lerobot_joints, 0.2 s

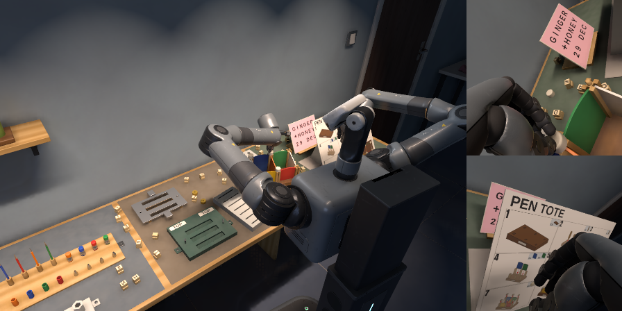R joints 57 133 -56 129 -92 59 -119, 416 -399 244, -1 -1 -100, 82 -57 0, 15, tips 17 31 124, 25 63 125, 6 62 125, -13 41 66. L joints 100 34 -96 97 67 -43 60, 587 -134 164, 2 -2 -100, -77 63 -3, 0, tips 16 -38 123, 24 -56 125, 6 -51 124, -13 -40 63. Torso joints 575. Base. Camera -445 654 1012, 71 -41 -57, -48 -88 2
{"right_j1.pos": 57.4, "right_j2.pos": 133.0, "right_j3.pos": -56.1, "right_j4.pos": 128.6, "right_j5.pos": -92.4, "right_j6.pos": 58.8, "right_j7.pos": -119.3, "right_grip.pos": 16, "right_thumb_x.pos": 17.1, "right_thumb_y.pos": 31.2, "right_thumb_z.pos": 123.9, "right_index_x.pos": 24.9, "right_index_y.pos": 62.9, "right_index_z.pos": 125.0, "right_middle_x.pos": 5.6, "right_middle_y.pos": 62.4, "right_middle_z.pos": 124.6, "right_ring_x.pos": -13.2, "right_ring_y.pos": 40.7, "right_ring_z.pos": 66.3, "left_j1.pos": 99.5, "left_j2.pos": 34.4, "left_j3.pos": -96.3, "left_j4.pos": 97.2, "left_j5.pos": 67.0, "left_j6.pos": -42.7, "left_j7.pos": 60.0, "left_grip.pos": 0, "left_thumb_x.pos": 16.3, "left_thumb_y.pos": -38.4, "left_thumb_z.pos": 122.9, "left_index_x.pos": 24.3, "left_index_y.pos": -55.8, "left_index_z.pos": 124.5, "left_middle_x.pos": 5.6, "left_middle_y.pos": -51.4, "left_middle_z.pos": 123.5, "left_ring_x.pos": -13.2, "left_ring_y.pos": -40.5, "left_ring_z.pos": 63.5, "t1.pos": 574.7, "forward.pos": 0.0, "left.pos": 0.0, "turn_left.pos": 0.0}

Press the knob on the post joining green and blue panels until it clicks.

{"right_j1.pos": 57.6, "right_j2.pos": 133.2, "right_j3.pos": -56.0, "right_j4.pos": 128.6, "right_j5.pos": -92.2, "right_j6.pos": 58.9, "right_j7.pos": -119.5, "right_grip.pos": 16, "right_thumb_x.pos": 17.0, "right_thumb_y.pos": 31.3, "right_thumb_z.pos": 123.9, "right_index_x.pos": 25.2, "right_index_y.pos": 63.2, "right_index_z.pos": 124.7, "right_middle_x.pos": 5.6, "right_middle_y.pos": 62.6, "right_middle_z.pos": 124.7, "right_ring_x.pos": -13.4, "right_ring_y.pos": 40.8, "right_ring_z.pos": 65.8, "left_j1.pos": 99.5, "left_j2.pos": 34.6, "left_j3.pos": -96.0, "left_j4.pos": 97.5, "left_j5.pos": 66.8, "left_j6.pos": -43.0, "left_j7.pos": 60.0, "left_grip.pos": 0, "left_thumb_x.pos": 17.4, "left_thumb_y.pos": -44.4, "left_thumb_z.pos": 121.1, "left_index_x.pos": 24.2, "left_index_y.pos": -52.2, "left_index_z.pos": 123.6, "left_middle_x.pos": 5.6, "left_middle_y.pos": -51.4, "left_middle_z.pos": 123.6, "left_ring_x.pos": -13.1, "left_ring_y.pos": -40.5, "left_ring_z.pos": 63.4, "t1.pos": 573.8, "forward.pos": -0.2, "left.pos": 0.0, "turn_left.pos": 0.0}
